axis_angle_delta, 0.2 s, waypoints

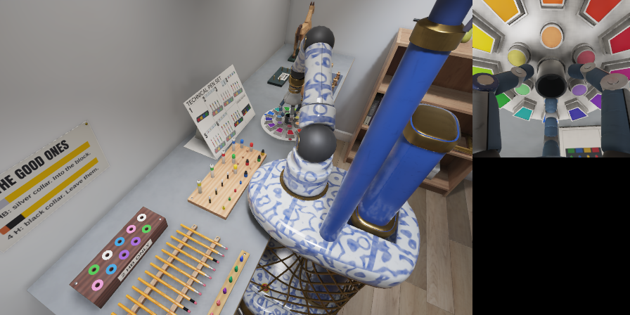R 268 -495 52, 1 0 -100, 57 82 1, 52, tips 0 -34 147, 29 16 147, -30 17 147. Base. Camera 10 593 822, 33 -63 -70, -88 -47 2

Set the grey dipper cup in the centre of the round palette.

position: 0.0 0.0 0.3; gripper: 5.3; thumb: 0.0 0.0 0.0; index: 0.1 0.0 0.0; middle: -0.1 0.0 0.0
base: 0.0 0.0 0.0
